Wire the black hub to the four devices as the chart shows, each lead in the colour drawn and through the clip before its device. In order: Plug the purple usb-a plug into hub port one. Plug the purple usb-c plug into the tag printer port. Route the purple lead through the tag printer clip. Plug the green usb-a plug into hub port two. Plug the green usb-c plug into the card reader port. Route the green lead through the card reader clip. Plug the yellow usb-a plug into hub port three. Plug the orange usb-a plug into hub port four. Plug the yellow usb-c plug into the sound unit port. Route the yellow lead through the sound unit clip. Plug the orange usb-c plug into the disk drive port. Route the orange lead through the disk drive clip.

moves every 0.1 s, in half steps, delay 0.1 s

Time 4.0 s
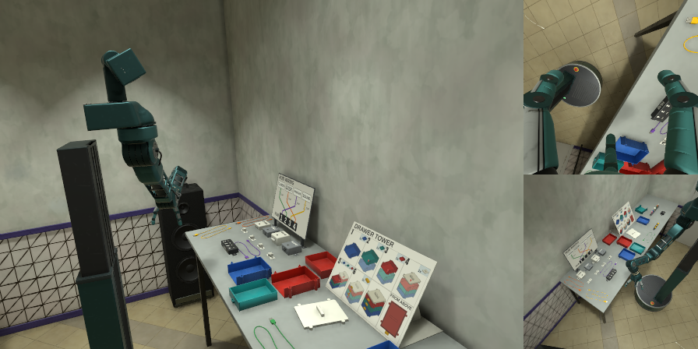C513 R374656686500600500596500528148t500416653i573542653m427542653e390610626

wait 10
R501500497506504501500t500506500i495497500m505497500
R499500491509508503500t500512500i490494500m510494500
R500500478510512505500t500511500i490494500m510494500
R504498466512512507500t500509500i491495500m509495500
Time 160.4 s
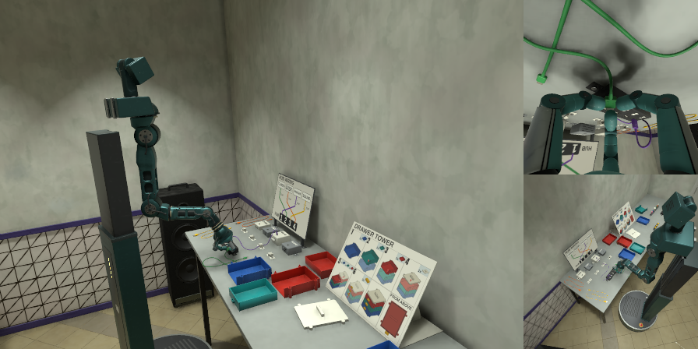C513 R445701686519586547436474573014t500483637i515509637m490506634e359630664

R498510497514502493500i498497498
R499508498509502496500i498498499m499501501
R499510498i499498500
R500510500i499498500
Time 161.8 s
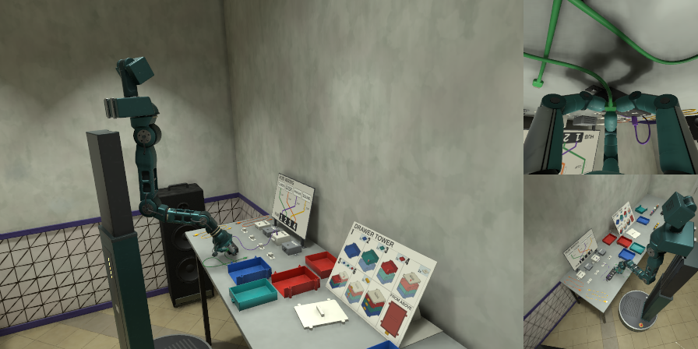C513 R445702686523579556436469570013t500484636i513508635m490506634e357630665

R498478504484502508500t500505497i493495495m505497496
R488486515483518511500i493495496
R479498526484532513500t500506497i492495495m506497495
R474502529485540514500i493495496m505497496
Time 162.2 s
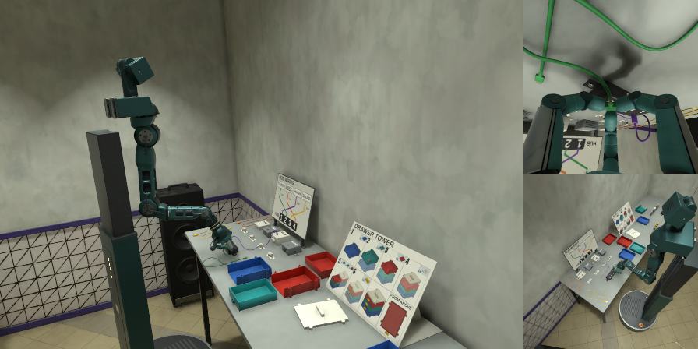C513 R443699688522586546444473578012t500484636i513508636m490506635e357630664

R476502530487542513500i491494494m506496495
R476502530487542513500t500507496i490493494m507496494
R475502531487542513500t500508495i489493492m509495493
R474502529487542513500i489493493
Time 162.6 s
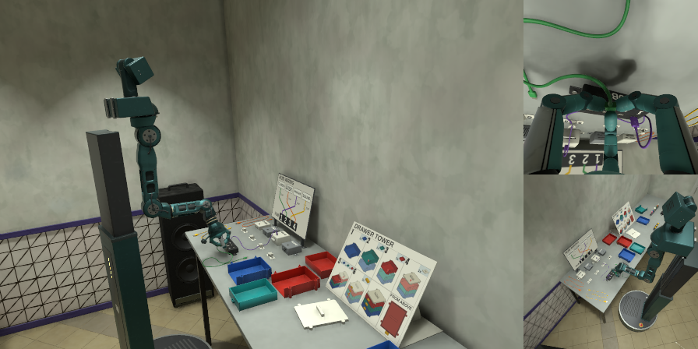C513 R438700693526592529473478594012t500484636i513508636m490506635e360630662

R474504529488540515500i490493493
R475504531488540515500i490493493
R476504530488538515500
R489514519492524513500i490493493
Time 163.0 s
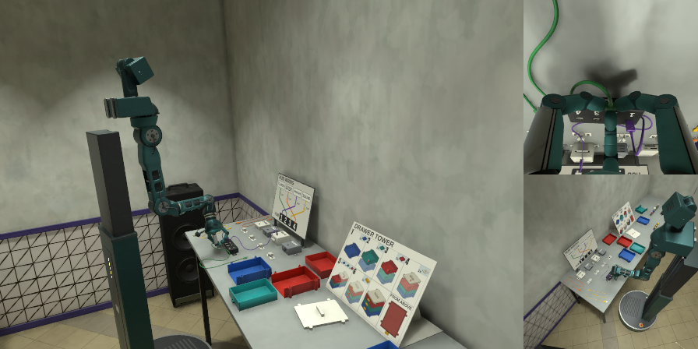C513 R432701699523596512504486599012t500484636i513508635m490506635e368631667

R500524507i490493493
R506520501499502503500t500505497i493495495m505497495
R506510501i493495495
R503504501i493494495
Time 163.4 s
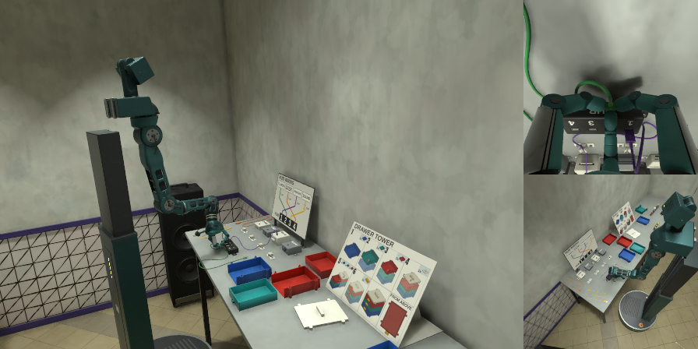C513 R432704701520598508513490599012t500484636i513508636m490506635e374630672

Rt500507497i492494495m506497495
Rt500507496i491493494m507496494
Rt500508495i490492493m508495493
R503502501i490492493
